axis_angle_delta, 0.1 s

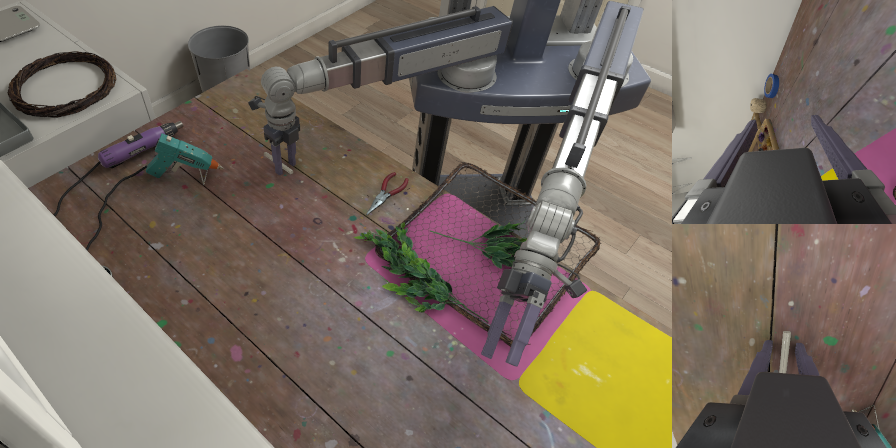R 240 -639 12, 1 0 -100, 71 -71 1, 34. L 831 -257 143, 78 -43 -45, -55 -15 -82, 80. Camera 1238 -536 959, -65 2 -76, 2 100 0

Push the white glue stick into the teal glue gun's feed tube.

right position: 0.0 0.0 0.0; rotation: -0.94 -0.33 0.01 0.1; gripper: 0.1
left position: 0.0 0.0 0.0
